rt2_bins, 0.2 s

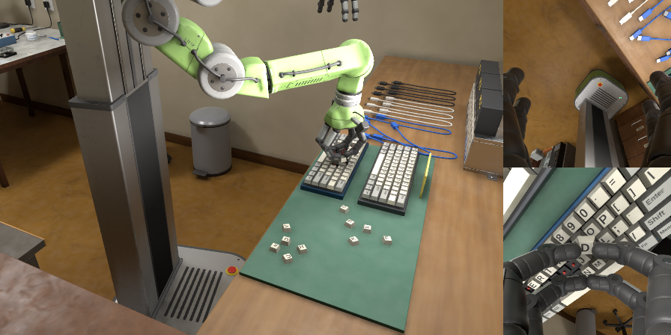R 467 4 855, -3 4 -100, -84 -54 0, 9, tips 18 -12 131, 18 13 131, -18 6 130, -18 -7 130. L 424 476 1116, 0 0 -100, 56 -83 0, 126, tips 18 74 147, 18 -74 147, -18 -74 147, -18 74 147. Base. Camera 429 -938 1378, -17 84 -52, 98 20 0

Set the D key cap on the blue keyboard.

0 128 145 128 126 128 158 255 128 128 128 128 128 128 128 128 128 128 128 128 128 128 128 128 128 128 0 128 128 128 128 128 128 128 128 128 128 128 128 128 128 128
